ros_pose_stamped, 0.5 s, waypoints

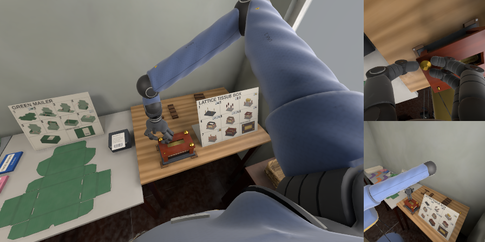R 592 -58 929, -1 0 -100, -48 -87 0, 23, tips 0 -23 159, 15 23 160, -15 22 160. Base. Head -19 48. Camera 132 -31 1588, 63 -22 -75, -33 -94 0
pose: {position: {x: 0.5916, y: -0.0576, z: 0.9291}, orientation: {x: -0.968, y: 0.250, z: 0.003, w: 0.000}}
gripper: {position: 0.0234}
thumb: {thumb_x: 0.0000, thumb_y: -0.0235, thumb_z: 0.1587}
index: {index_x: 0.0152, index_y: 0.0226, index_z: 0.1596}
middle: {middle_x: -0.0152, middle_y: 0.0222, middle_z: 0.1600}
base: {forward: 0.0000, left: 0.0000, turn_left: 0.000}
head: {pan: -0.337, tilt: 0.836}

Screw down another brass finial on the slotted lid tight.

pose: {position: {x: 0.5891, y: -0.0581, z: 0.9289}, orientation: {x: -0.974, y: -0.228, z: 0.002, w: 0.004}}
gripper: {position: 0.0230}
thumb: {thumb_x: 0.0000, thumb_y: -0.0234, thumb_z: 0.1588}
index: {index_x: 0.0152, index_y: 0.0227, index_z: 0.1596}
middle: {middle_x: -0.0152, middle_y: 0.0219, middle_z: 0.1598}
